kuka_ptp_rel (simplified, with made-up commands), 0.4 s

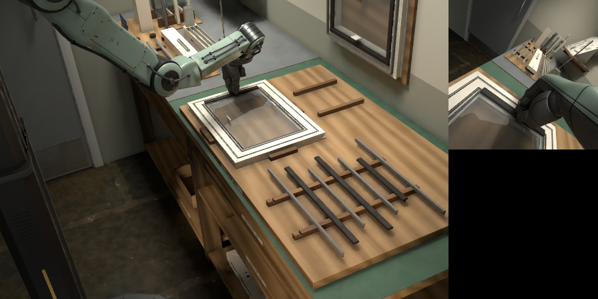R joints -21 31 63 35 -82 -72, 606 331 75, 1 1 -100, -3 100 1, 0, tips 19 51 148, 30 61 149, 8 61 149, -14 48 76. Torso joints 779. Base. Camera 38 -1225 979, 25 78 -57, 92 -37 -10

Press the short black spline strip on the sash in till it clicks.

PTP_REL {A1 -0.03, A2 0.39, A3 -2.05, A4 0.15, A5 1.31, A6 -0.90}
SET_thumb({thumb_x -1.0, thumb_y -6.3, thumb_z 1.8})
SET_index({index_x 1.0, index_y 2.3, index_z 0.9})
SET_middle({middle_x 0.5, middle_y 2.2, middle_z 0.8})
SET_ring({ring_x 0.0, ring_y 1.0, ring_z -3.2})
